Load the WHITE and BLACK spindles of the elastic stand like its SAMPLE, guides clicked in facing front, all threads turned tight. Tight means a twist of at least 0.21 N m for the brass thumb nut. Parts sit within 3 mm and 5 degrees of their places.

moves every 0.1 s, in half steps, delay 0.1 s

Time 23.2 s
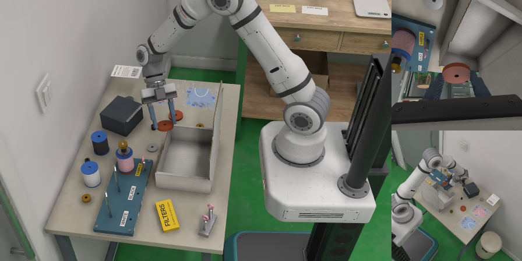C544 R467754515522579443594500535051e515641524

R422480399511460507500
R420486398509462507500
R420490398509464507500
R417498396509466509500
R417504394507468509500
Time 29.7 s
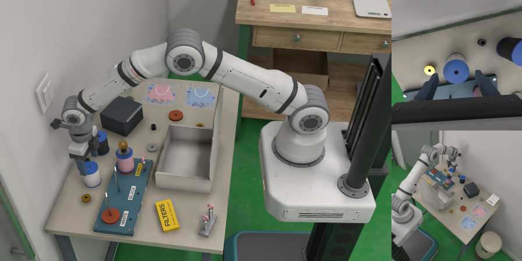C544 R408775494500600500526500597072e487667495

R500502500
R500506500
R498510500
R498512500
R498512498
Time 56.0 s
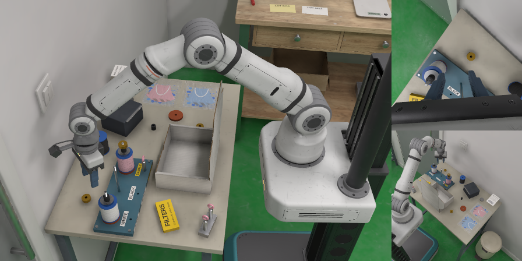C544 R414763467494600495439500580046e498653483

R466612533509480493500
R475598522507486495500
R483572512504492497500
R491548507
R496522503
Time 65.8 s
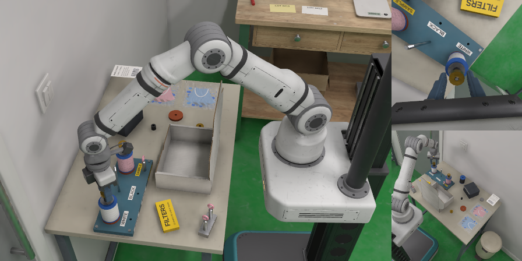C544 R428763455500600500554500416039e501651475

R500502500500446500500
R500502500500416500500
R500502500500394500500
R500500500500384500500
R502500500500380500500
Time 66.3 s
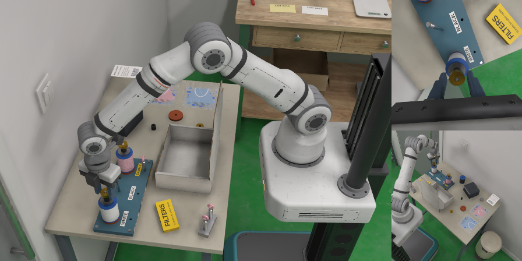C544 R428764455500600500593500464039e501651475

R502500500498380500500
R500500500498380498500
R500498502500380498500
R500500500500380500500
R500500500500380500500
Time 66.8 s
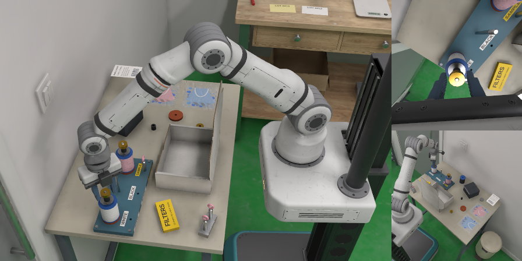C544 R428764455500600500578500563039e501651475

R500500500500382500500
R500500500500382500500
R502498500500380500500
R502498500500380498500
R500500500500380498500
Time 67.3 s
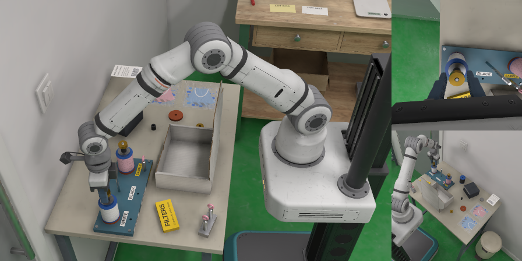C544 R428764455500600500485500599039e501651475

R500500500500380500500
R500500500498380500500
R500498500498380500500
R500500502500380500500
R500500500500380500500
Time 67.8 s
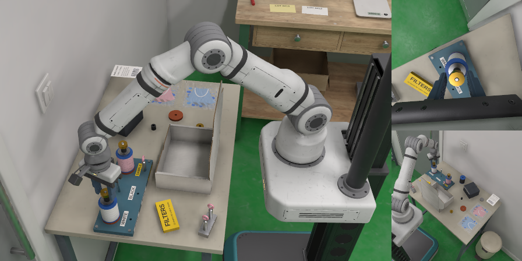C544 R428764455500600500407500537039e501651475

R502500500500380500500
R500500500500380500500
R500500500500382500500
R500498500500398500500
R500498500500420500480
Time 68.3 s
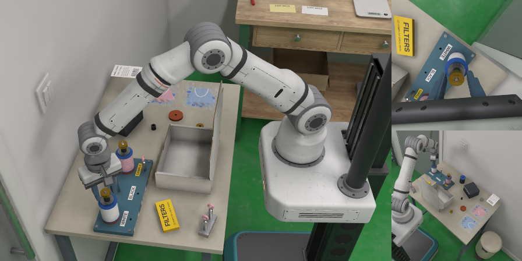C544 R428764455500600500421500439039e501651475

R500500500500452500500
R500500500500478500500
hold
hold
hold
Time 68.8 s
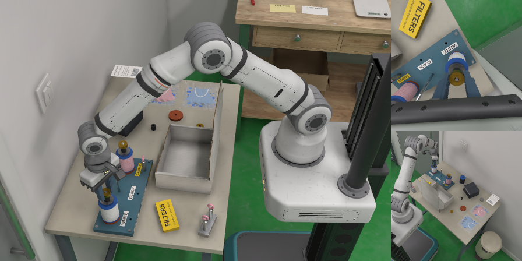C544 R428764455500600500443500418027e501651475

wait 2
R500498500500532500500
R500498500500564500500
R500498500500594500500
R500498500500608500500
R500498500500618500500
R500500500500620500500
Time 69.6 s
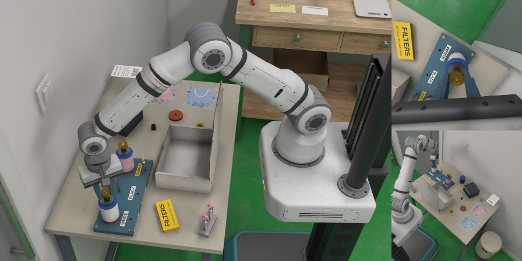C544 R428764455500600500407500463027e501651475

R500500500502620500500
R500500500502620500500
R500500500502620500500
R500500500502620500500
R500500500502620502500
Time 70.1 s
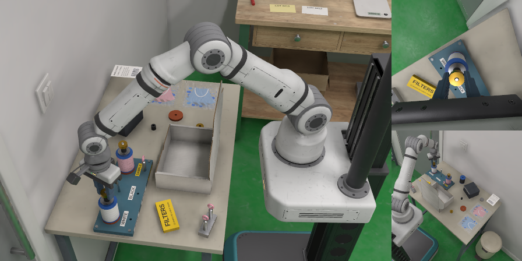C544 R428764455500600500421500562027e501652475

R500500500502620502500
R500500500502620500500
R500500500502620500500
R500500500502620500500
R500500500502620500500
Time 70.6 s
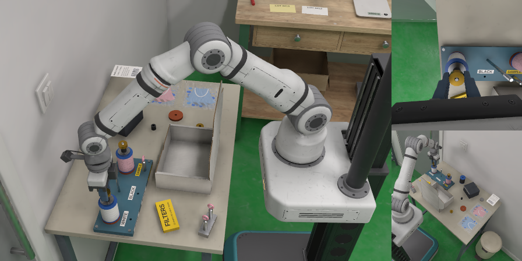C544 R428764455500600500514500599027e501652475

R500500500502620500500
R500500500502620500500
R500500500502620500500
R500500500502618500500
R500500500502620500500
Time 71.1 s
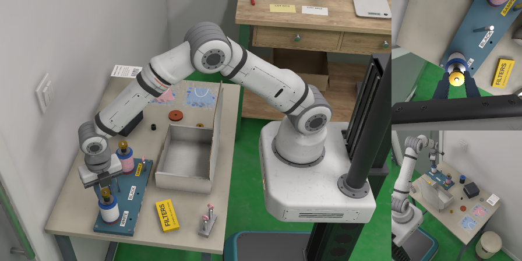C544 R428764455500600500593500537027e501651475

R500500500502620500500
R500500500502620500500
R500500500502616500500
R500500500500600500500
R500500500500576500500
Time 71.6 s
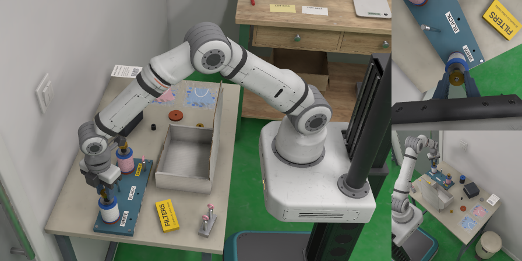C544 R428764455500600500579500439027e501652475

R500500500502542500500
R500500500500516500500
hold
hold
R500500500500500500512
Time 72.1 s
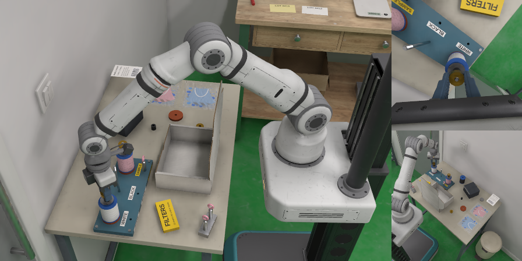C544 R428764455500600500553500415027e501652475

hold
hold
hold
R500498500500494500500
R500498500500470500500
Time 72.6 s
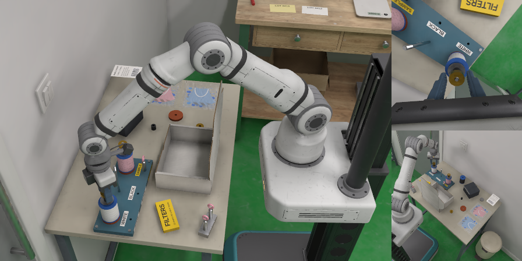C544 R428764455500600500553500415039e501652475

R500498500500440500500
R502500500500410500500
R502500500500392500500
R500500500500384500500
R500498500500382500500
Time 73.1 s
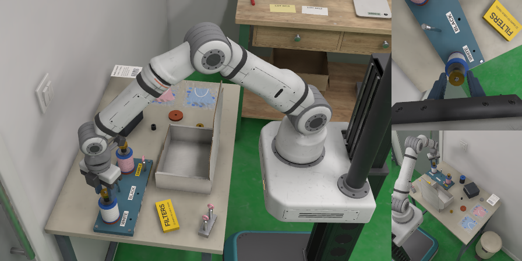C544 R428764455500600500591500457039e501651475

R500500500500380498500
R500500500500380498500
R500500502500380498500
R500498502498382500500
R500498500498382500500
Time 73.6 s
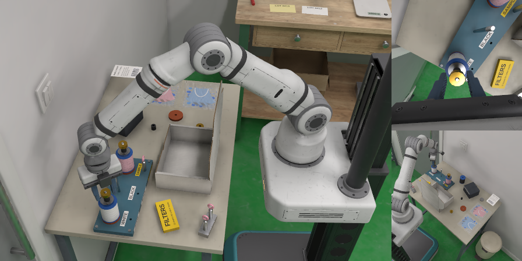C544 R428764455500600501582499557039e501652475

R500500500500380500500
R500500500500380500500
R502500500500380500500
R502500500500382498500
R500500500500382498500
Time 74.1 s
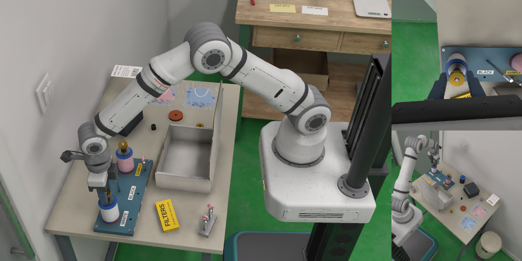C544 R428764455500600500493500600039e501651475

R500500500500380500500
R500498500498380500500
R502498500500380500500
R500500500500382500500
R500500500500382500500
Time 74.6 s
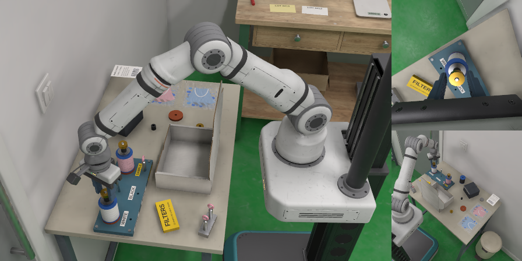C544 R428764455500600500410500544039e501651475

R500500500500382500500
R500500500500380500500
R500500500500380498500
R500498500500380498500
R500498500498384500500
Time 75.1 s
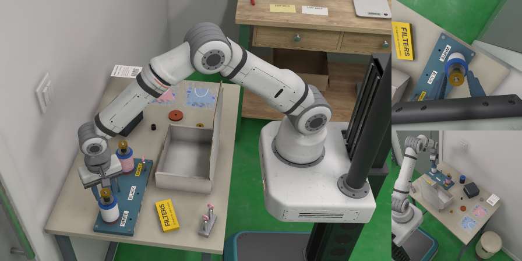C544 R428764455500600500417500445039e501652475

R500500500498402500500
R500500502500426500480
R500500500500458500500
hold
hold
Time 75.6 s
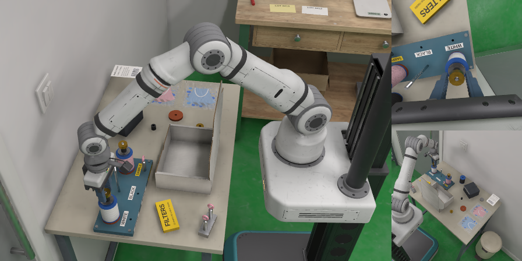C544 R427764455500600500477500403029e501652475

R502500500500500500500
hold
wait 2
R502500500500530500500
R502500500500564500500
R502500500500594500500
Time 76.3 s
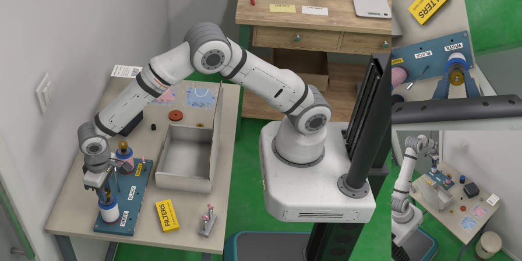C544 R428764455500600500466500406027e501652475

R502500500500608500500
R500500500500618500500
R500500500502620500500
R500500498502620500500
R500500498502618500500
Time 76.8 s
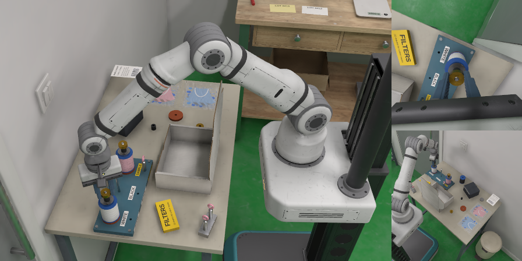C544 R428764455500600500403500475027e501652475

R500500498502618500500
R500500498502620500500
R500500498502620500500
R500500498500620502500
R500500498500618502500
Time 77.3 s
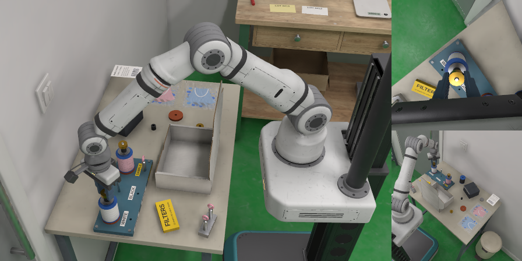C544 R428764455500600500429500571027e501652475

R498500498502618500500
R498500500502620500500
R498500500502620502500
R498500500502620502500
R498500500502618502500
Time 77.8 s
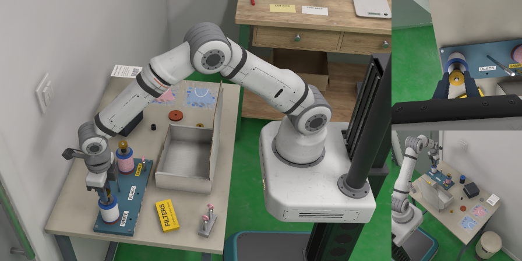C544 R428764455500600500525500597027e501652475

R498500500502620500500
R498500500502620500500
R498500500502620500500
R500500500502618500500
R500500502502618500500
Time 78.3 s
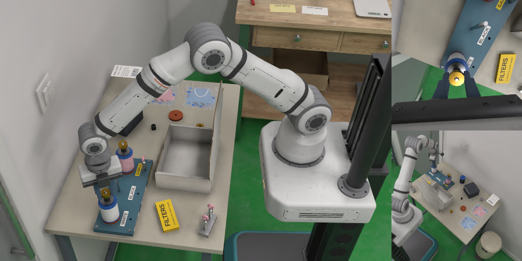C544 R428764455500600500596500527027e501652475

R500500502502620500500
R500500502502620500500
R500500502502616500500
R500500502502598500500
R500500502502576500500
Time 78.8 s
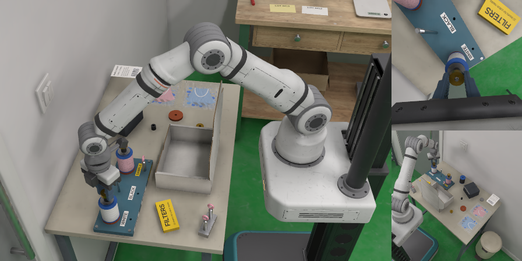C544 R428764455500600500573500432027e501652475

R500500500502542500500
R500500500502516500500
hold
hold
R500500500502500500512
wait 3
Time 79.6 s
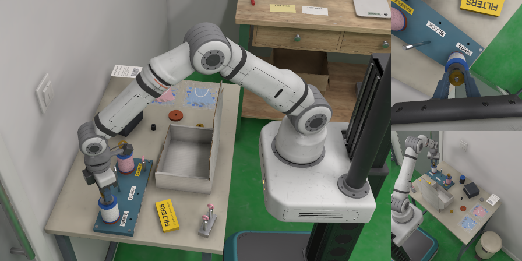C544 R428764455500600500553500415027e500652475

hold
hold
hold
R502498500500500500500
R502498502500496500500
R500500502500470500500
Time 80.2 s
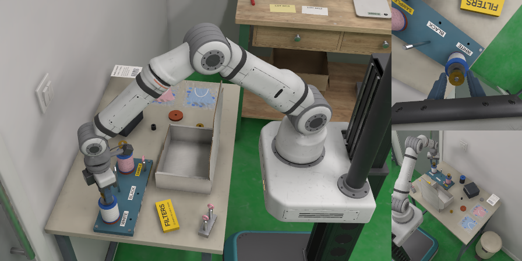C544 R428764455500600500553500415039e500652475

R500500500500440500500
R500500500500410500500
R500498500498392500500
R500500500498382500500
R500500500500380500500
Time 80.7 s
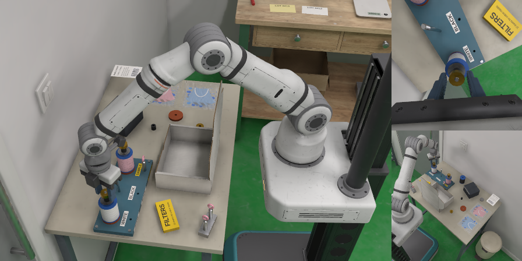C544 R428764455500600500590500457039e501652475

R502500500500380500500
R502498500500382498500
R500498502500382498500
R500500500500382500500
R500500500500380500500
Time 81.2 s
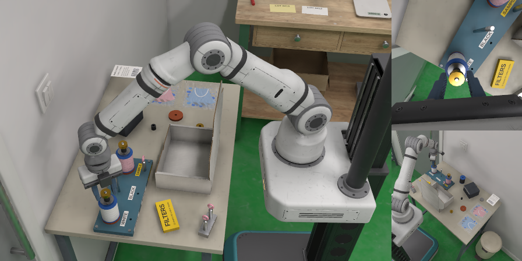C544 R428764455500600500583500556039e501652475

R500500500500380500500
R500500500500380498500
R500500500500382498500
R500498500498382500500
R500498500498380500500
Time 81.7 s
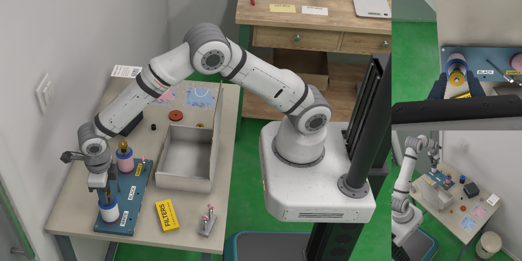C544 R428764455500600501493499600039e500652475

R500500500500380500500
R500500500500380500500
R502500500500382500500
R502498502500382500500
R500500500500382500500
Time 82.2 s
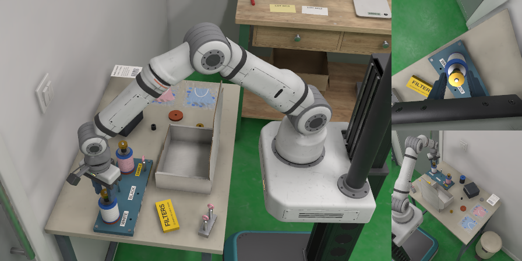C544 R428764455500600500410500544039e501652475

R500500500500380500500
R500500500500380498500
R500498500500380498500
R500500500500382500500
R500500500498384500500
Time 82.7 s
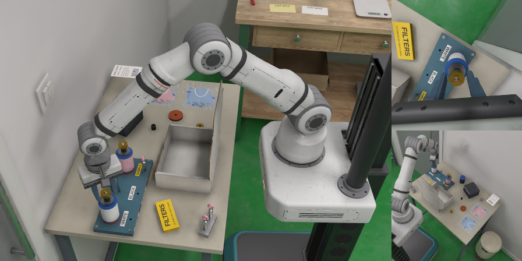C544 R428764455500600500417501445039e500652475

R502500500498402500500
R500500500500426500480
R500500500500458500500
hold
hold
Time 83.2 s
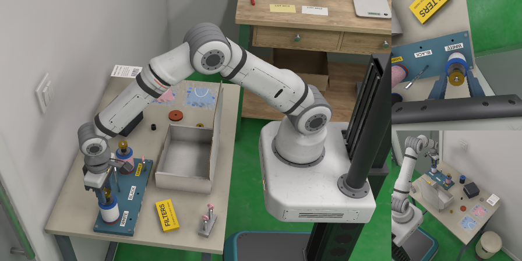C544 R428764455500600500476500403033e500652475

R500498500500500500500
hold
hold
hold
hold
R500498500500500500490
hold
R500496500
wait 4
R500496500500530500500
R500496500500564500500
R500496500500592500500
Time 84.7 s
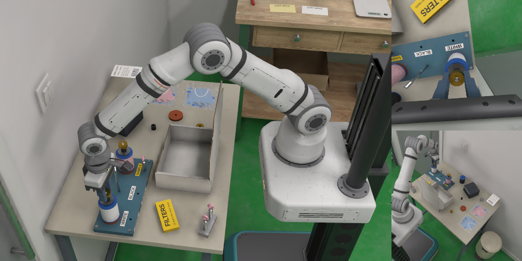C544 R428764455500600500472500404027e500652475

R500496500500608502500
R500498500502616502500
R500498500502620500500
R500498500502620500500
R500498500502620500500
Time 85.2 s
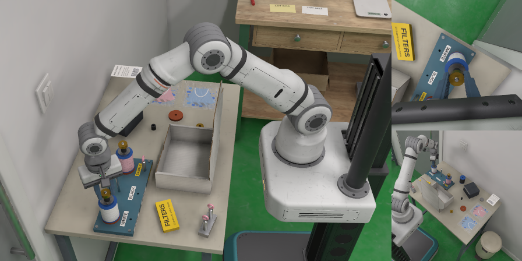C544 R428764455500600500406500465027e500652475

R500498500502618500500
R500498500502618500500
R500498500502620500500
R500498500502620500500
R500498500502620500500
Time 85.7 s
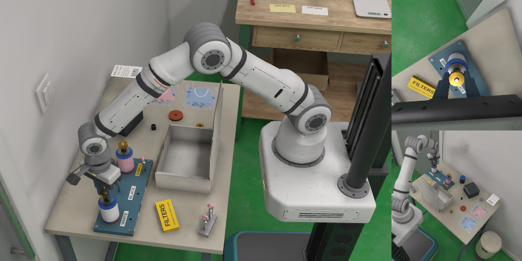C544 R428764455500600500422500563027e500652475

R500498500502618502500
R500498500502618502500
R500498500502620500500
R500498500502620500500
R500498500502620500500
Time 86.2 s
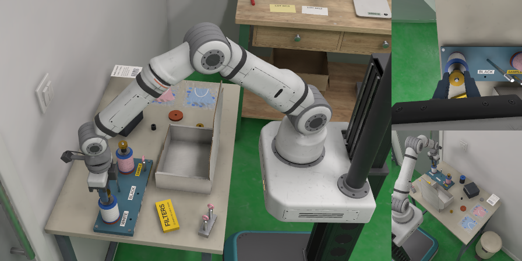C544 R428765455500600500515500599027e500652475

R500498500502618500500
R500498500502618500500
R500498500502620500500
R500498500502620500500
R500498500502620500500
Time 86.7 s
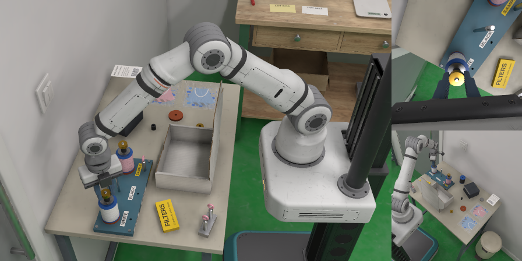C544 R428765455500600499593500537027e501652475

R500498500502618500500
R500498500502620500500
R500498500502616500500
R500498500502598500500
R500498500502574500500
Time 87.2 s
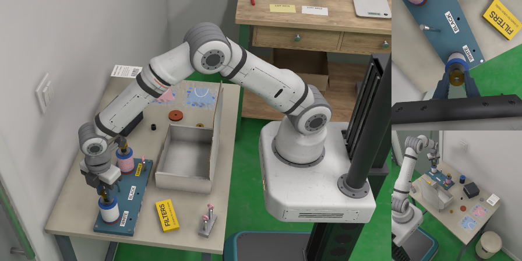C544 R428765455500600500579500439027e501652475

R500498500500544500500
hold
hold
hold
R500498500500500500512
hold
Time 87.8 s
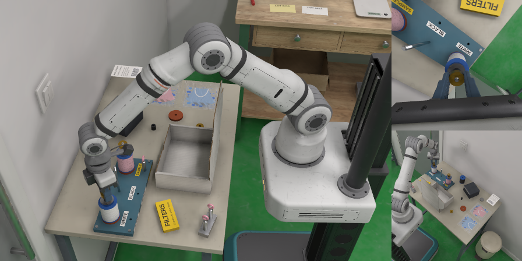C544 R428765455500600500553500415027e500652475

hold
hold
hold
hold
R502500500500484500500
R502500500500454500500
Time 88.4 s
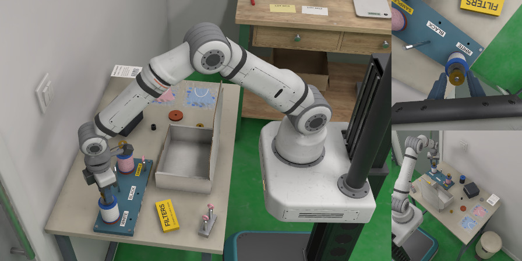C544 R428764455500600500553500415039e500652475

R500498500500422500500
R500498500500400500500
R500500500500388500500
R500500500500382500500
R500500500500380498500
